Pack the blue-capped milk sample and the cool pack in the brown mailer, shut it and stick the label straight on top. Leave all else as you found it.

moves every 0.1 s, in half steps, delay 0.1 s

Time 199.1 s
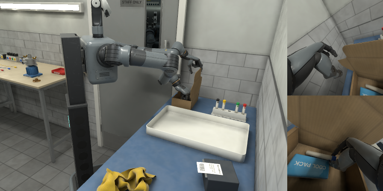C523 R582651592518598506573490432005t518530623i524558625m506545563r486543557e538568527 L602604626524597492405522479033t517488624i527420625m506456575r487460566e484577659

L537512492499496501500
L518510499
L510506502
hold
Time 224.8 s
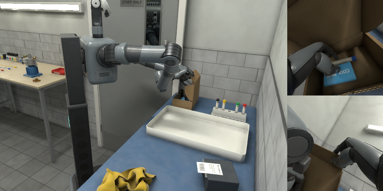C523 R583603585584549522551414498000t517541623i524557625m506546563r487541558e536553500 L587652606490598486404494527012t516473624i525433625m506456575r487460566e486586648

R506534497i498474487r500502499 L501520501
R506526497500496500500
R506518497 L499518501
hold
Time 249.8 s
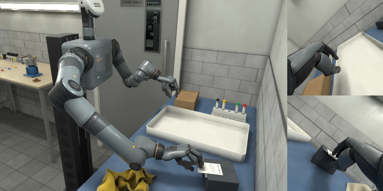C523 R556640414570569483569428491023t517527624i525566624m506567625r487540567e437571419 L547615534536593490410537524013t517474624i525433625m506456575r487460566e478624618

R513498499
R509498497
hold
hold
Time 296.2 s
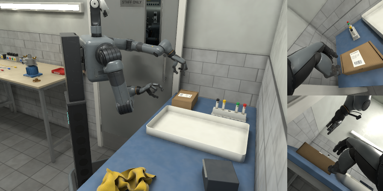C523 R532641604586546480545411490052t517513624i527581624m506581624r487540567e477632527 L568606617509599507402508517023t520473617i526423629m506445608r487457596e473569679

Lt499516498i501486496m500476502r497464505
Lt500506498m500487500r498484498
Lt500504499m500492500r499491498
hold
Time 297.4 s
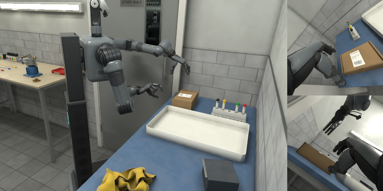C523 R532641604586546480545411490052t517513624i527581624m506581624r487540567e477632527 L568606617509599507402508517096t517513622i529396624m506393625r482393621e473569679

done
